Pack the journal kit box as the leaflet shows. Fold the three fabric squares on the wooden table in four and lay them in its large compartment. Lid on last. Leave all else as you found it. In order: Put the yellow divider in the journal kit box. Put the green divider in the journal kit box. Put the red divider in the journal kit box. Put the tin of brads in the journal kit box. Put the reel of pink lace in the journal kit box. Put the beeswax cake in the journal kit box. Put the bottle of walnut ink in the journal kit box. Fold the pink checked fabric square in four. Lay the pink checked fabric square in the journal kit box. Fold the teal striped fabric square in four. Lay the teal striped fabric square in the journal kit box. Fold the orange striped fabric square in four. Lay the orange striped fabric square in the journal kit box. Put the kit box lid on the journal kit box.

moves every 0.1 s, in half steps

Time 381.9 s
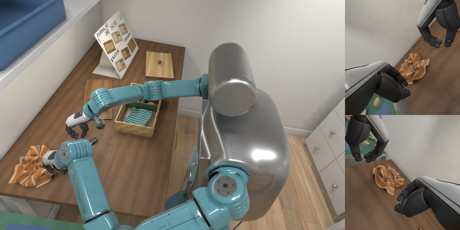C544 R425685395497600500400497492013t515533624i521561625m504561625e498658450 L422685354497600501596503474013t515467624i521439625m504439625e487657289

R474506493497498516500t500483500i500517500m500516500 L473506503504502514500t500517500i500483500m500483500
R466510490497498521500t500482500i500518500m500518500 L463508502507502519500t500518500i500482500m500482500
R457512488498498526500t500484500i500516500m500516500 L456510504507502525500t500516500i500484500m500485500
R453512487497500530500 L452512502507502528500
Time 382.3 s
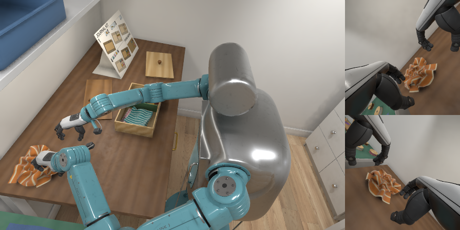C544 R417687393481598498402481491054t515513625i521582625m504582625e499660448 L413687355482598505594519472054t515488624i521418626m504418625e488660289

R450512487496498531500 L451512504509502529500
R450512487497498530500i500501500 L451514504510502528500
R450512487497498530500 L450514501509502529500
R454516488496498531500 L453516501509502529500
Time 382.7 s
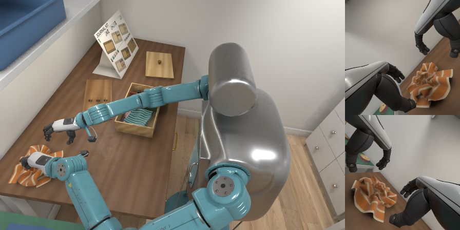C544 R405690390460592496409460490060t515509624i521584625m504584625e500664445 L401690356462592512588540473060t515491624i521415626m504416625e490664290

R458520489496498529500 L458520502507502528500
R466530493497498519500 L465530503505500518500
R473536494 L472536501503500508500
R480536498500500503500 L480536501
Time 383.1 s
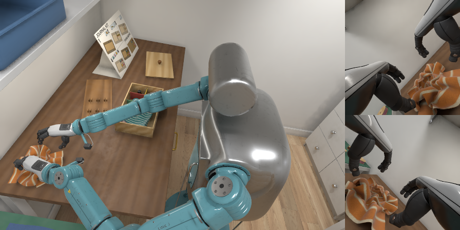C544 R398696388451587494414450490060t515509624i521584625m504584625e500666440 L394696357453587515583550474060t515491624i521415626m504416625e492669294

R486530501 L486532501
R493524502 L492524500
R496514502 L496514502
hold
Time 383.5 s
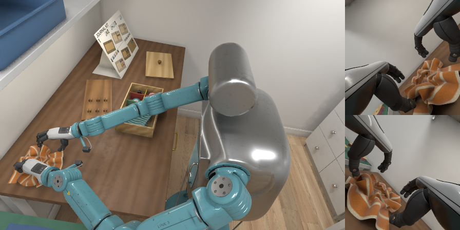C544 R396700389450587494414450490060t515509624i521584625m504584625e501667437 L392700357452587515583550474060t515491624i521415626m504416625e492670297

R500502500
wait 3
L499502499
R500504500 L499504499
R499508499 L500508500
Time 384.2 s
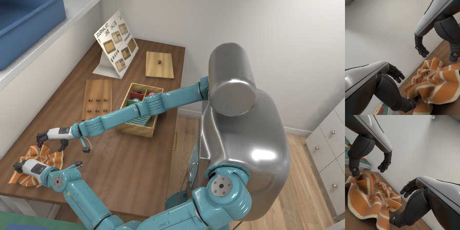C544 R396701389450587494414450490060t515509624i521584625m504584625e501667437 L392701357452587515583550474060t515491624i521415626m504416625e492671297

R497510500 L499510501
R499510501 L499510501
R500510500 L499510501
R499512499 L500512500
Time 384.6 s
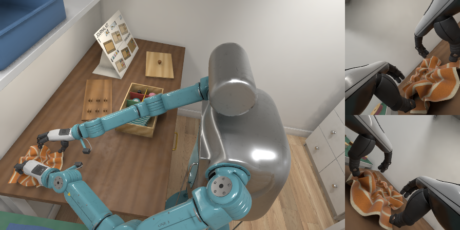C544 R396703389450587494414450490060t515509624i521584625m504584625e501668436 L392703357452587515583550474060t515491624i521415626m504416625e492671298

R499512499500502500500 L499512499e500498503
R499512501 L497512500e499498504
R499508501 L499510501e499500504
R500508500 L500510500
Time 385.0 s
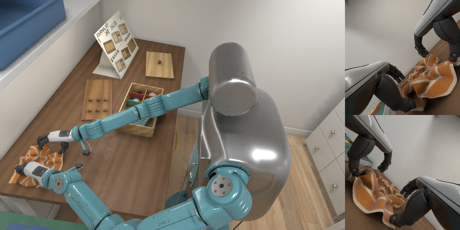C544 R396705389450587495414450491060t515510624i521584625m504584625e501668434 L392705357452587515583550474060t515491624i521415626m504416625e492671298

R499506499
R500500500 L500500500
hold
Rt501499500
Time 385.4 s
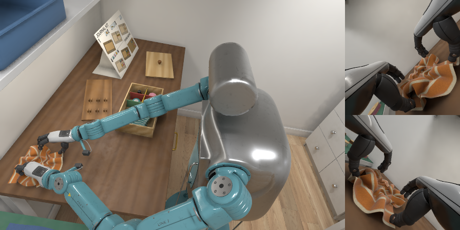C544 R396705389450587495414450491059t515510624i521584625m504584625e501668434 L392705357453587515583550474059t515490624i521415626m504416625e492671298

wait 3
Rt500499500
L500502500
R499502501
L497504500
Rt500498500
R499504499
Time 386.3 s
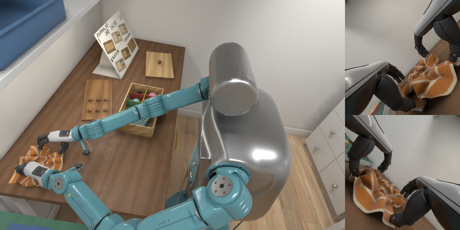C544 R396705389450587495414450491060t515510624i521584625m504584625e501668434 L392705357453587515583550474059t515490624i521415626m504416625e492671299

hold
R503504503 L503504497
R510504504 L510504495
R514506505 L514506494t500502500
